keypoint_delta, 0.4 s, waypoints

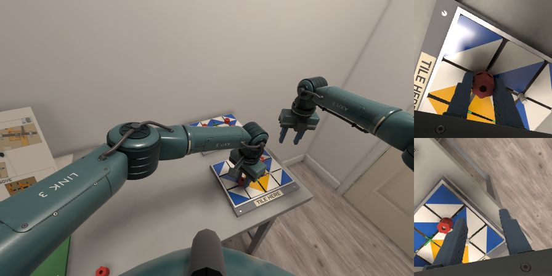R 304 452 483, -1 100 1, 99 1 -14, 42. L 124 527 355, 0 100 0, -61 0 79, 26. Base. Head 0 42. Camera 572, 0 67 74, 100 0 0

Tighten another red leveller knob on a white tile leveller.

L500500500491500512509500488 B500500500 E500500
